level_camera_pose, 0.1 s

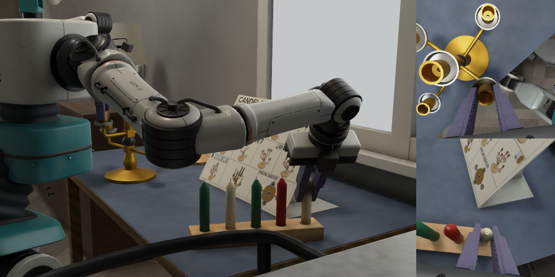R 203 310 962, -7 82 56, 99 0 14, 19. L -303 202 1364, 0 100 0, -8 0 -100, 29. Base. Camera 401, 0 19 98, 100 0 0
R551577490493582556599500514019 L424550591500600500492500400029 B500500500

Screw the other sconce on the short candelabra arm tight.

R551578490493582556599500514000 L424550591500600500484500401044
